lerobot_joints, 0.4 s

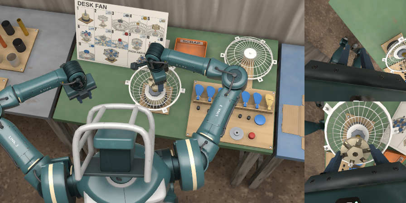R joints 107 40 -104 102 -78 85 -40, 459 -169 181, 0 -1 -100, 99 16 -1, 76. L joints 117 36 -106 111 -70 84 -91, 407 125 228, 1 1 -100, 33 -94 0, 29. Torso joints 383. Base. Camera -296 -85 1574, 43 -3 -90, -15 -99 -4
{"right_j1.pos": 106.5, "right_j2.pos": 40.3, "right_j3.pos": -104.1, "right_j4.pos": 101.8, "right_j5.pos": -78.4, "right_j6.pos": 85.0, "right_j7.pos": -40.0, "right_grip.pos": 69, "left_j1.pos": 117.4, "left_j2.pos": 36.5, "left_j3.pos": -106.2, "left_j4.pos": 110.7, "left_j5.pos": -69.8, "left_j6.pos": 83.5, "left_j7.pos": -90.7, "left_grip.pos": 27, "t1.pos": 383.4, "forward.pos": 0.0, "left.pos": 0.0, "turn_left.pos": 0.0}

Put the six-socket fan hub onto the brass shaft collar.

{"right_j1.pos": 104.7, "right_j2.pos": 37.7, "right_j3.pos": -104.1, "right_j4.pos": 98.8, "right_j5.pos": -79.3, "right_j6.pos": 83.7, "right_j7.pos": -42.3, "right_grip.pos": 60, "left_j1.pos": 117.4, "left_j2.pos": 36.6, "left_j3.pos": -106.2, "left_j4.pos": 110.6, "left_j5.pos": -69.8, "left_j6.pos": 83.5, "left_j7.pos": -90.8, "left_grip.pos": 26, "t1.pos": 383.4, "forward.pos": 0.0, "left.pos": 0.0, "turn_left.pos": 0.0}
